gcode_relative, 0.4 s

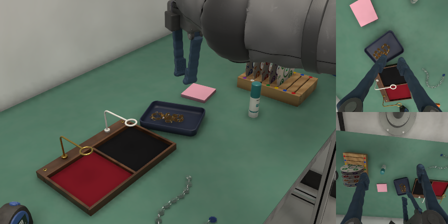R 400 -115 1081, 0 0 -100, -9 100 0, 124. L 619 -49 950, 3 -1 -100, -83 56 -3, 28. Camera 263 640 1339, 43 -73 -54, -87 -49 -3

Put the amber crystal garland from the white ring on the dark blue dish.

M2
